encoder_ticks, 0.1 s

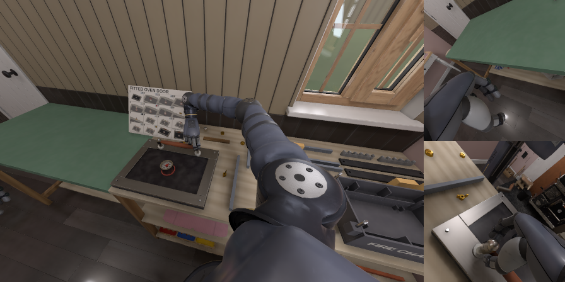R joints 80 54 -89 56 116 -106 -131, 498 -424 99, -1 0 -100, -71 70 0, 32, tips 15 23 124, 24 70 125, 6 70 125, -10 40 66, -21 39 60. L joints 74 29 -64 61 59 -63 16, 738 207 153, 0 0 -100, -97 22 0, 29, tips 15 -24 125, 24 -69 125, 6 -69 126, -10 -40 66, -21 -39 60. Torso joints 661. Base. Head -51 42. Camera 103 -65 599, 47 -57 -67, -77 -63 0
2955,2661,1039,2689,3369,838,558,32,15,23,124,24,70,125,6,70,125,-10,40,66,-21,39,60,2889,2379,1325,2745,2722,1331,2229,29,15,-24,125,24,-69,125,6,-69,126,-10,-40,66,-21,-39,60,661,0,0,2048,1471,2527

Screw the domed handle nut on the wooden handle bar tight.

2955,2661,1039,2690,3369,838,558,23,15,28,124,24,67,125,6,65,125,-10,40,66,-22,39,59,2889,2379,1325,2745,2722,1331,2229,30,15,-24,125,24,-69,125,6,-69,126,-10,-40,65,-21,-39,59,661,0,0,2048,1471,2527
